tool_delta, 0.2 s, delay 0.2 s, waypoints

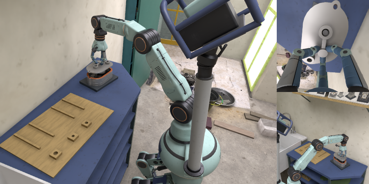R -178 612 1127, 0 100 -3, -74 2 68, 19, tips 0 -17 146, 15 9 146, -16 9 146. Base. Camera 1607, 7 59 81, 99 -11 0

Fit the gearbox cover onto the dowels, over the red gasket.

R500500503500500500486t500522487i474486482m526484481 B500500500
